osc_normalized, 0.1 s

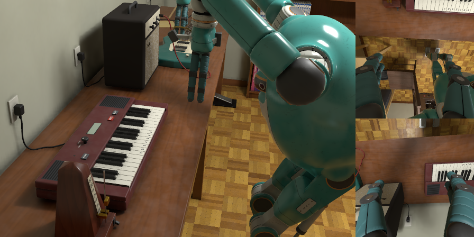R 473 -242 354, 0 0 -100, 0 100 0, 126, tips 0 -75 146, 12 74 147, -12 74 147. L 328 387 392, 0 0 -100, 0 -100 0, 126, tips 0 75 145, 12 -74 147, -12 -74 147. Camera 236 1337 795, 13 -87 -47, -98 -17 4

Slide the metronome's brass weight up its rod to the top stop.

[0.000, 0.000, 0.000, 0.000, 0.000, -0.001, -1.00, 0.000, 0.000, 0.000, 0.000, 0.000, 0.000, 0.000, 0.000, 0.000, 0.000, 0.001, 0.000, 0.001, 0.000, 0.000, -1.00, 0.000, -0.006, 0.000, 0.000, 0.006, 0.000, 0.000, 0.006, 0.000]
